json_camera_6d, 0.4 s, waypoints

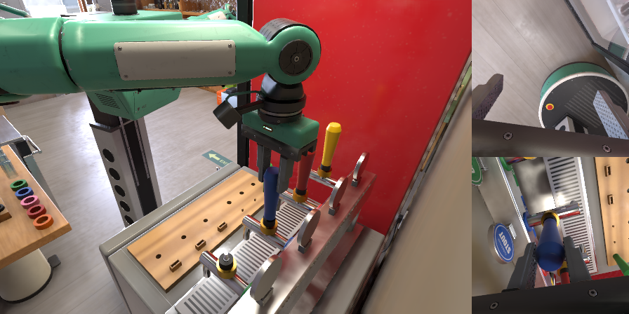R 64 39 448, 0 84 55, -68 -40 61, 31. L 57 -181 1373, 1 84 54, 2 54 -84, 110. Base. Camera 1431, -1 -84 -55
{"right": {"position": [0.064, 0.039, 0.448], "rotation": [-0.730, 0.376, -0.571, -0.684, -0.398, 0.612], "gripper": 0.031}, "left": {"position": [0.057, -0.181, 1.373], "rotation": [1.000, -0.017, 0.010, 0.017, 0.538, -0.843], "gripper": 0.110}, "base": [0.000, 0.000, 0.000]}

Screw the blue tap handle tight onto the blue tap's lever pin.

{"right": {"position": [0.063, 0.041, 0.449], "rotation": [-0.989, -0.081, 0.123, 0.147, -0.543, 0.827], "gripper": 0.000}, "left": {"position": [0.058, -0.181, 1.373], "rotation": [1.000, -0.018, 0.009, 0.017, 0.538, -0.843], "gripper": 0.110}, "base": [0.000, 0.000, 0.000]}
